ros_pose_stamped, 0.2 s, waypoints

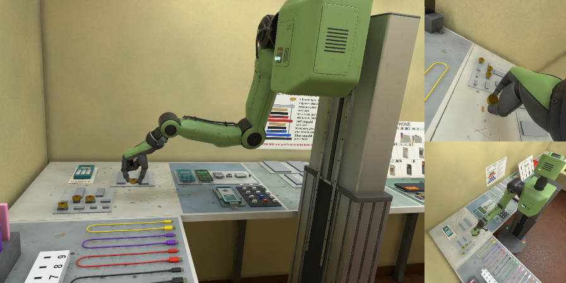R 484 -272 91, 3 -1 -100, 94 -33 3, 12, tips 15 27 125, 15 64 125, 6 44 64, -10 42 57. Base. Camera 502 765 478, -25 -94 -23, -97 24 7
pose: {position: {x: 0.4840, y: -0.2722, z: 0.0906}, orientation: {x: 0.816, y: 0.578, z: 0.008, w: 0.011}}
gripper: {position: 0.0117}
thumb: {thumb_x: 0.0150, thumb_y: 0.0275, thumb_z: 0.1246}
index: {index_x: 0.0154, index_y: 0.0641, index_z: 0.1252}
middle: {middle_x: 0.0061, middle_y: 0.0443, middle_z: 0.0640}
ring: {ring_x: -0.0100, ring_y: 0.0420, ring_z: 0.0572}
base: {forward: 0.0000, left: 0.0000, turn_left: 0.000}

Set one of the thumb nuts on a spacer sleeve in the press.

pose: {position: {x: 0.4319, y: -0.2594, z: 0.0995}, orientation: {x: 0.808, y: 0.589, z: 0.008, w: 0.011}}
gripper: {position: 0.0000}
thumb: {thumb_x: 0.0154, thumb_y: 0.0347, thumb_z: 0.1225}
index: {index_x: 0.0163, index_y: 0.0569, index_z: 0.1234}
middle: {middle_x: 0.0061, middle_y: 0.0443, middle_z: 0.0639}
ring: {ring_x: -0.0099, ring_y: 0.0412, ring_z: 0.0580}
